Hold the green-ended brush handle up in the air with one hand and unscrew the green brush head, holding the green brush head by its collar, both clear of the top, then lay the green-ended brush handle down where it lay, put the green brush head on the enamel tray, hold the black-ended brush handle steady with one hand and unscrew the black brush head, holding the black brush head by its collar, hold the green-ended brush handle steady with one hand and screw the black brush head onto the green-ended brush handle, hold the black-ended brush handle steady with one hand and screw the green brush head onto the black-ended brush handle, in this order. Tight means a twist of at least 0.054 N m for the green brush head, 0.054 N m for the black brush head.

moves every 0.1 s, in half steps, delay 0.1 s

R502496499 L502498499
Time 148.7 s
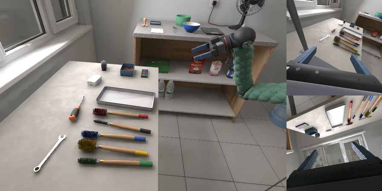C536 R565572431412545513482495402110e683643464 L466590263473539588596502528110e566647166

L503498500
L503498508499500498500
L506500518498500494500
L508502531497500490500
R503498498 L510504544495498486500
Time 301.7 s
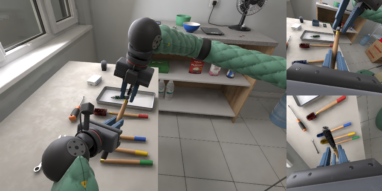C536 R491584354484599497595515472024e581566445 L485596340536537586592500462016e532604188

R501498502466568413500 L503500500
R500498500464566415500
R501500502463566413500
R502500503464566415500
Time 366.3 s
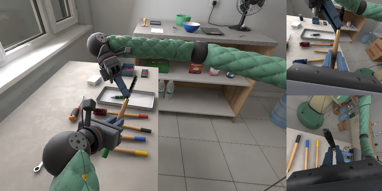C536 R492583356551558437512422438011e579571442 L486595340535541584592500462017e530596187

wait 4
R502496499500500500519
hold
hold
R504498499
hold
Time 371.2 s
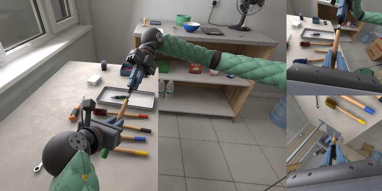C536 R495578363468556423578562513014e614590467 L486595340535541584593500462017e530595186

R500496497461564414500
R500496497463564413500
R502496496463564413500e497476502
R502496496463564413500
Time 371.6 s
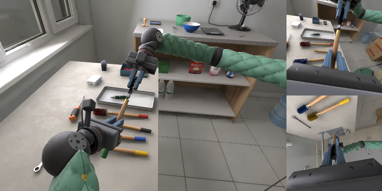C536 R495578363468556423593502463014e615586468 L486596340535541584592500462017e530595186

R503496498463564413500
R502496499462564411500
R500496497463564413500e496474501
R500496497463564413500
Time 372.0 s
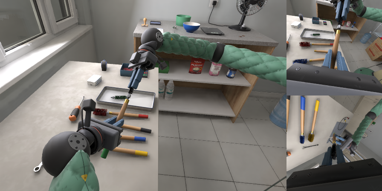C536 R495578363468555423549440437014e616580470 L486595340535541584592500462017e530596187

R502496496463564413500
R502496496462566411500
R503496498464564415500e498470501
R502496499463564413500
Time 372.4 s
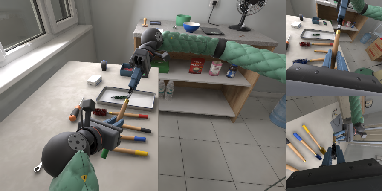C536 R495578363468555423473417451014e617573471 L486595340535541584592500462017e530596186

R500496497463564413500
R500496497463564413500
R502496496464564415500
R502496496463564413500e495468496 Le497506512
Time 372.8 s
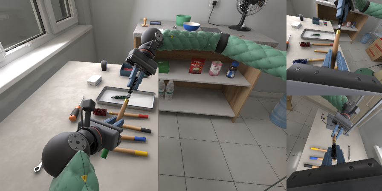C536 R495578363468556423415448497014e618566472 L486595340535541585593500462017e530596186

R500496497463564413500
R500496497465560419510
R500496497478538449500
R502498499490516480500
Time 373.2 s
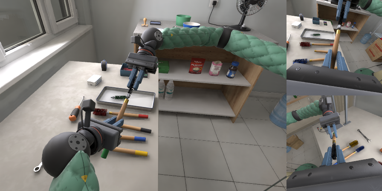C536 R495578363468556423411510545014e619559472 L485595340534541585593500462017e530596186

hold
R503498498503496508500
R502496496517472537500
R502496496531448572500
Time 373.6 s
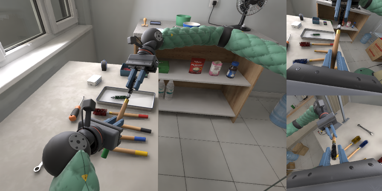C536 R495579363468555423415519549024e620558472 L486596340535541584593500462017e530596186

R500496497538436589500
R502498499540432595500e484540495
R502496499540432595500
R502498496540432595500
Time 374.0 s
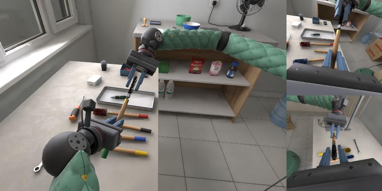C536 R495578363468556423409459508024e619565472 L486596340535541584593500462017e530596186

R502496496541434592500
R502496496539436590500
R503496498539436590500
R503498498538436589500e484536489
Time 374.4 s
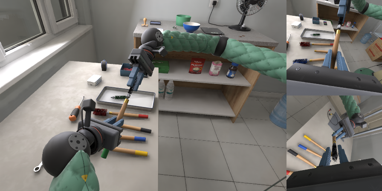C536 R495578363468556423462418457024e618572471 L486595340535541584593500462017e530596186

R502496499537436587500
R500496497537436587500
R500498497538436589500
R502498496538436589500
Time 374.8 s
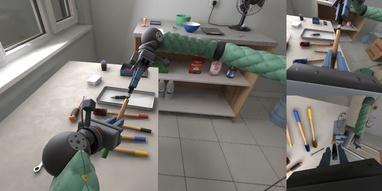C536 R495578363468556423539434436024e616579470 L486596340535541584593500462017e530596186

R503498498538436589500e482532486
R502496496538436589500
R502496499538436589500
R500496497537436587500
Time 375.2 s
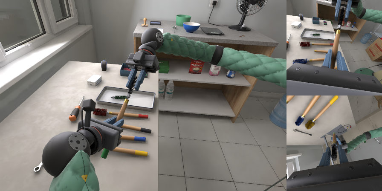C536 R495578363468556423590494458024e615585469 L486596340535541584593500462017e530596186

R500498497538434589500e485530486
R502498496537436587500
R503496498539436590500
R503496498539436590500
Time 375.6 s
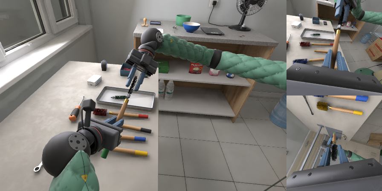C536 R495578363468556423582556507024e614590467 L486596340535541584593500462017e530596186

R502498499538436589500
R500498497537436587500
R500498497538436589500e487526485
R502496496539436590500
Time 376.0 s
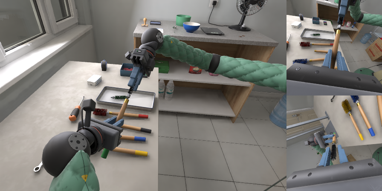C536 R495579363468556423520583552024e612597465 L486595340535541584593500462017e530596186

R503496498536440583486
R502496496524462552500
R500496497510486520500
hold
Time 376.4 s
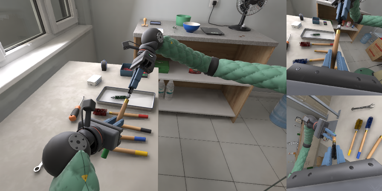C536 R495578363468556423455562564014e612600463 L486596340534541584593500462017e530596186

R500498497500500500500
R500498497500500500495
hold
hold
